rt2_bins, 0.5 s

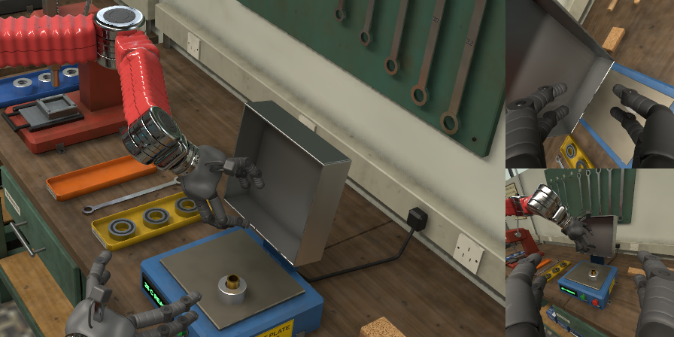R 558 -135 349, 27 96 -7, 96 -28 -6, 126, tips 18 -74 147, 18 74 147, -18 74 147, -18 -74 147. L 643 182 290, 62 36 -70, -15 -82 -55, 62, tips 18 39 147, 18 -39 147, -18 -39 146, -18 39 146. Camera 794 -931 1124, -10 82 -56, 98 18 8

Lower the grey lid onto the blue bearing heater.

0 128 128 128 128 128 128 0 128 128 128 128 128 128 128 128 128 128 128 128 140 157 169 191 153 111 129 128 128 128 128 128 128 128 128 128 128 128 128
